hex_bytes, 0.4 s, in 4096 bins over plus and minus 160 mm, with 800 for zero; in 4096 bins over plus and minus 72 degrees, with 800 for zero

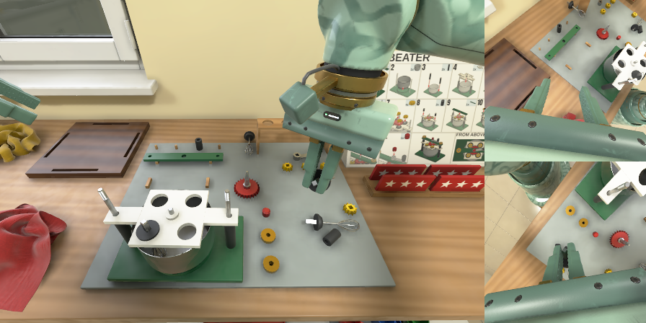R 105 235 221, -5 99 -12, -81 2 58, 10. L -366 191 348, 53 79 30, 48 0 -88, 50. Base. Head 0 42. Camera 1280, 0 67 74, 100 0 0

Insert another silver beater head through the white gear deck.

AE57965B18239B7765FFF8008008008008008008C8800800800800800
